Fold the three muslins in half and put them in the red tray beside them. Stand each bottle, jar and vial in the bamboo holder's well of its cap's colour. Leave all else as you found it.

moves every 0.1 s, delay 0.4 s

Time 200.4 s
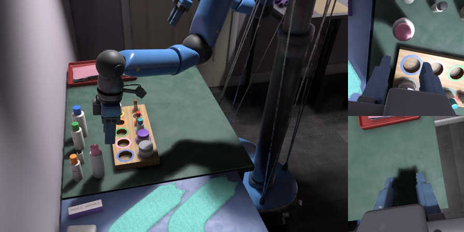C536 R498643619452587489477500597030e599625622 L451660439489599497477500597044e517614493

L501512500
L501511500
L500509500
L500507499
L500504500
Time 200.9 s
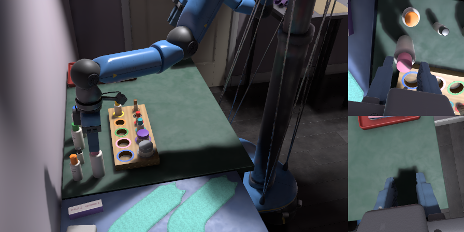C536 R498643619452587489477500597030e599625622 L443664435495600498477500597037e507607487

L500501500
hold
L500500500500500500497
hold
L500499500
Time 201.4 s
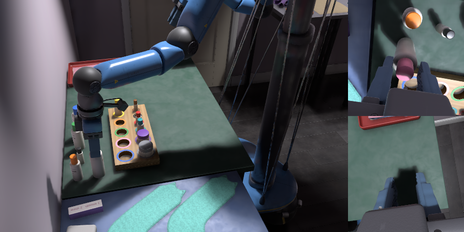C536 R498643619452587489477500597030e599625622 L443669435495600498477501597037e507607487

L500499500500500500497
hold
L500500500500500500497
hold
L501500500500500500497
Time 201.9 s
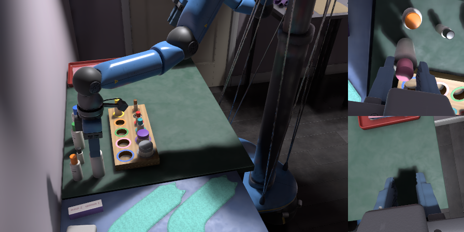C536 R498643619452587489477500597030e599625622 L443669435495600498477501597032e507607487

hold
L500499500500500500497
L500499500
L500499500500500500497
hold
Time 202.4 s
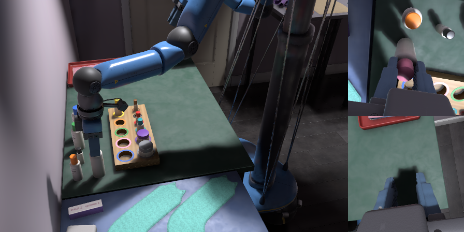C536 R498643619452587489477500597030e599625622 L443669435495600498477501597026e507607487

L500499500500500500497
L500499500500500500497
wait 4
L501499500500500500497
hold
hold
L500499500
hold
L500498500
L500494500
L500489501
L501483502
L503478505
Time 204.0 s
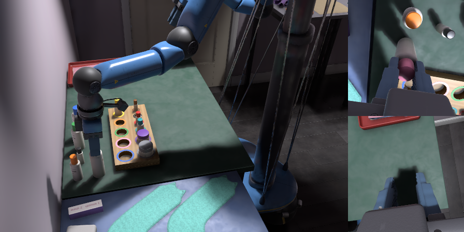C536 R498643619452587489477500597030e599625622 L443669435495600498477500597023e507607487

L508480515
L514485526
L518492533
L520497536
L521500536
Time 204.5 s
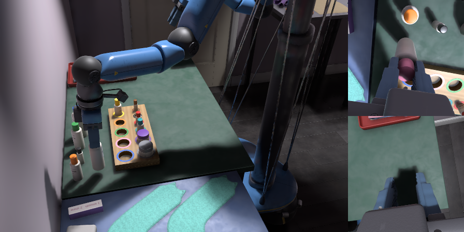C536 R498643619452587489477500597030e599625622 L444660436495600498477501597023e508608488

L519501534
L516503529
L512505522
L508505514
L504505508
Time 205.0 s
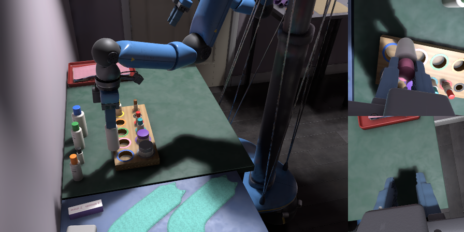C536 R498643619452587489477500597030e599625622 L454658455495600498477501597023e519617500

L502503504
hold
hold
hold
L500500500
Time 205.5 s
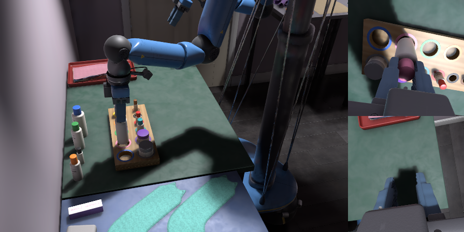C536 R498643619452587489477500597030e599625622 L459660464495600498477501597023e527621507

hold
L500502500
L500503500
L500504501
L500504501
L500504500
L500505500
L500505500
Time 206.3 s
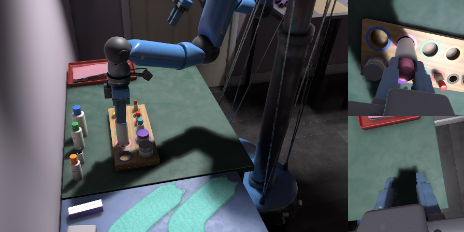C536 R498643619452587489477500597030e599625622 L459661464495600498477500597023e527621508

L501505500
L501505500
L500505500
L500504500
L500504500
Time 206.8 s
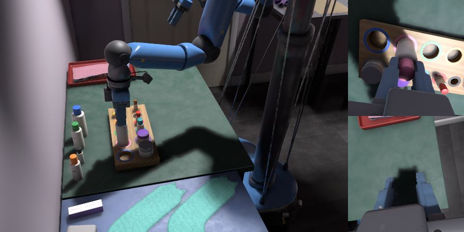C536 R498643619452587489477500597030e599625622 L459664464495600498477500597023e527621508

hold
L500499500
hold
hold
hold
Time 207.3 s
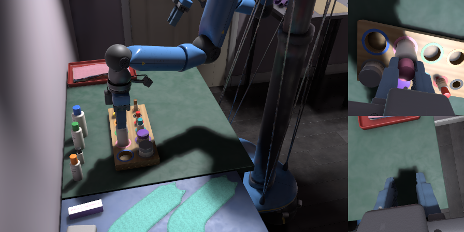C536 R498643619452587489477500597030e599625622 L459667464495600498477500597024e528622508

hold
hold
L501500500500500500510
hold
hold
hold
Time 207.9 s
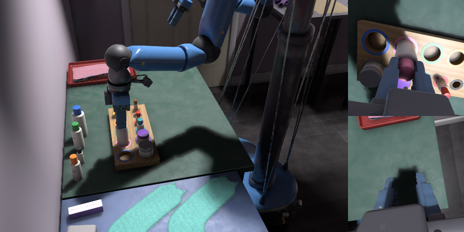C536 R498643619452587489477500597030e599625622 L459667464495600498477500597023e528622508

hold
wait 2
L500496501
L500492501
L500488500
L500485499
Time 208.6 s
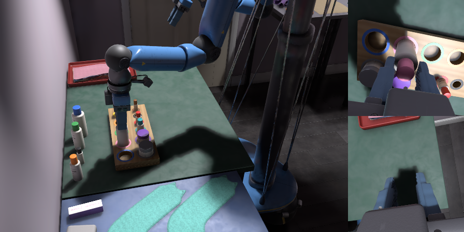C536 R498643619452587489477500597030e599625622 L459667464495600498477500597033e528622508

L495485497500500501500
L486486493500500503497
L474491486499500505500
L462497479498500507500
L455500476498500508497
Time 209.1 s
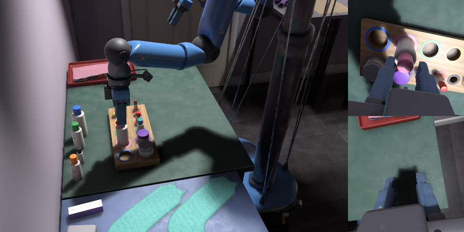C536 R498643619452587489477500597030e599625622 L459661464495600498477500597033e527621508

L453500475498500509497
L459503478498500508500
L468507483499500505500
L478517489499501503500
L486527493499501503500
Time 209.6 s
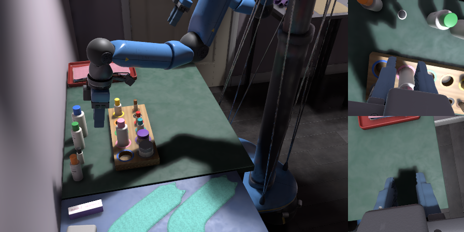C536 R498643619452587489477500597030e599625622 L440659454484599496477500597027e517617501

L493530497
L498525498
L500521500
L501519500
L500515501
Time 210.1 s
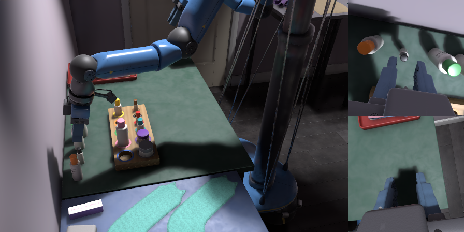C536 R498643619452587489477500597030e599625622 L427668447476597495477500597027e507610494

L500511500
L500507500
L501504500
hold
hold
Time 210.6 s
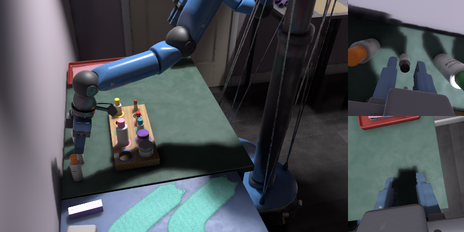C536 R498643619452587489477500597030e599625622 L426678447476597495477500597027e507609494

L500500500500499500497
hold
hold
L500500500500501500497
hold
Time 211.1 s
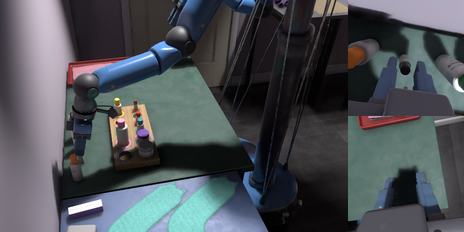C536 R498643619452587489477500597030e599625622 L427680447476597495477500597027e506609494

L500499500500500500497
hold
L500500500500500500497
hold
L500500500500500500497
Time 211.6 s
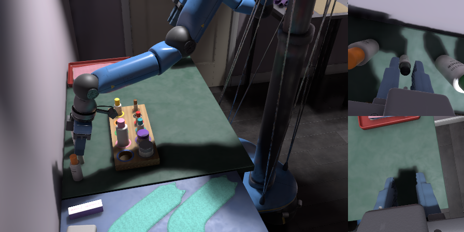C536 R498643619452587489477500597030e599625622 L427680447476597495477500597018e506609494

hold
L501499500500500500497
hold
hold
hold
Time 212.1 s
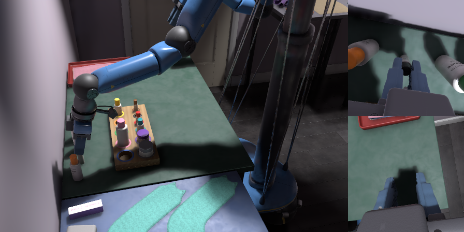C536 R498643619452587489477500597030e599625622 L426680447476597495477500597014e506609494

hold
L500497501
L500493501
L500488500
L501484501
L503480505
L507479511
L514485519
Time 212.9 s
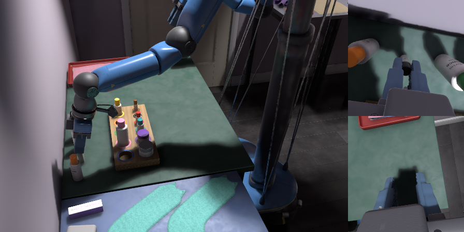C536 R498643619452587489477500597030e599625622 L427678447476597494477500597013e507609494

L520493528
L524498534
L526500536
L525500537
L523500537
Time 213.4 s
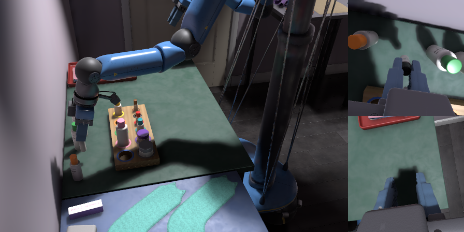C536 R498643619452587489477500597030e599625622 L430669452476597494477500597013e512613498

L521500538
L521501538
L523501536
L524500534
L526500532
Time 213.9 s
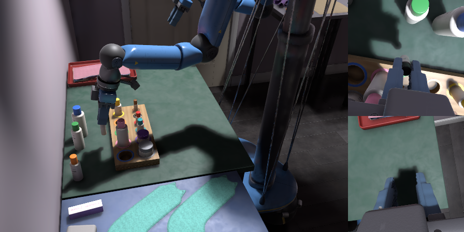C536 R498643619452587489477500597030e599625622 L443668471476597494477500597013e528622511

L527500529
L524501525
L519502520
L514504515
L510506510
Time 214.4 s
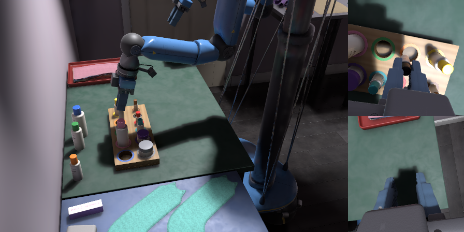C536 R498643619452587489477500597030e599625622 L456668491476597494477500597013e544625521

L506506506
L503505504
L502503502
hold
hold
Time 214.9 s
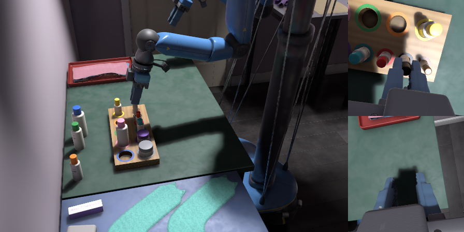C536 R498643619452587489477500597030e599625622 L466670501476597494477500597013e557625525

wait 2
L500501500
L500502500
L500503500
L500504500
L501505500
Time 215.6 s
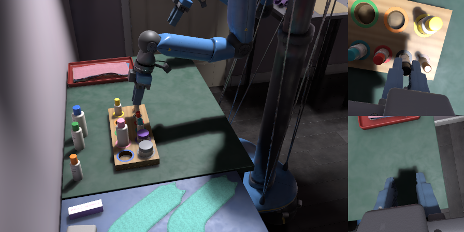C536 R498643619452587489477500597030e599625622 L467671502476597494477500597013e558625525

L501505500
L500504500
L500504500
L500505500
L500506500
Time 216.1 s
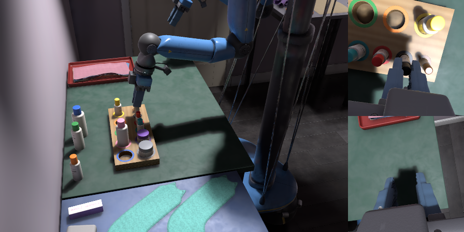C536 R498643619452587489477500597030e599625622 L467674502476597495477500597013e558625525

L500505500
L500505500
L500505500
hold
hold
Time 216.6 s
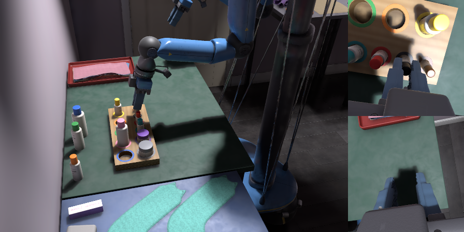C536 R498643619452587489477500597030e599625622 L467677502476597495477500597013e558625525

L500500500
hold
hold
hold
hold
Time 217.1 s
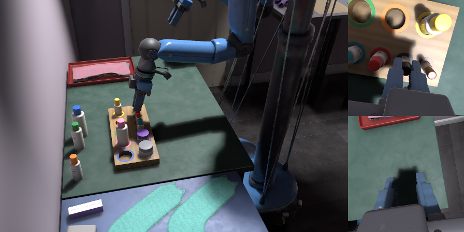C536 R498643619452587489477500597030e599625622 L467678502476597494477500597013e558625525

hold
hold
hold
L500500500500500500510
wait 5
L500499500
L500498500
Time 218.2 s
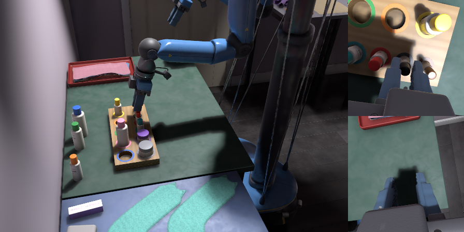C536 R498643619452587489477500597030e599625622 L467678502476597494477500597023e558625525

L500497500
L500493500
L500489500
L500486500
L500483500
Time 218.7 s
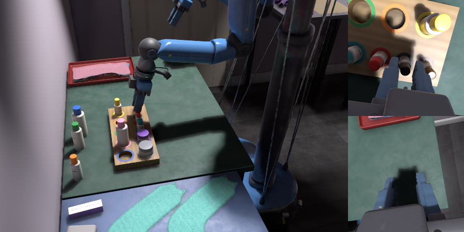C536 R498643619452587489477500597030e599625622 L467678502476597494477500597023e558625525

L500479499
L498476499500500499516
L491473496501500498500
L482474492501500497500
L475484489501500497500
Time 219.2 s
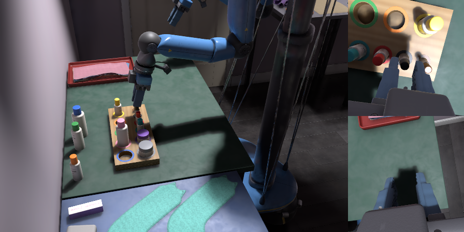C536 R498643619452587489477500597030e599625622 L467671502476597494477500597023e558625525

L470495487501500496500
L465500485501500496500
L460500483501499496500
L457499481501499496500
L456499480500500496500
